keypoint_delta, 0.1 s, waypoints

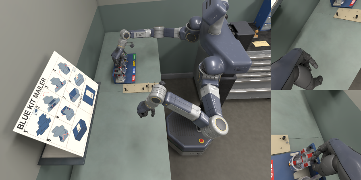R -213 917 1044, 0 100 0, -71 0 -70, 0, tips 8 37 124, 21 56 126, 7 45 72, -9 41 65, -21 40 57. L 2 833 508, 24 96 -11, 87 -26 -42, 12, tips 15 -27 124, 15 -65 125, 7 -43 74, -10 -40 66, -22 -39 60. Base. Camera 1074, -7 77 64, 100 9 0

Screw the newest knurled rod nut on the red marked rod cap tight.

R501500501499499498499499498t509507498i497493498m500500500r500500499l499500499 L501500500502499497495501502t500500500i499500500m500500500r500500500l500500500 B500500500
